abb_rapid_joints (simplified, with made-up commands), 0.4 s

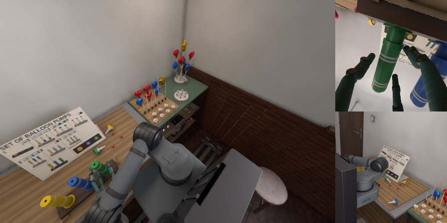R joints -7 -104 91 84 -98 111 80, 388 297 119, 99 -13 -2, 5 50 -87, 82. Torso joints 808. Base. Camera -6 115 846, 45 -44 -78, -70 -71 0
MoveAbsJ [-6.7,-104.3,91.2,84.5,-97.6,110.8,80.4], v10, fine, tool0;
g_MoveTo 81.8;
Set_torso [808.0];
Set_base [0.0,0.0,0.0];

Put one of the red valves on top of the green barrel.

MoveAbsJ [-8.2,-108.3,86.1,87.0,-91.4,111.4,78.0], v150, fine, tool0;
g_MoveTo 41.9;
Set_base [0.0,0.2,0.0];
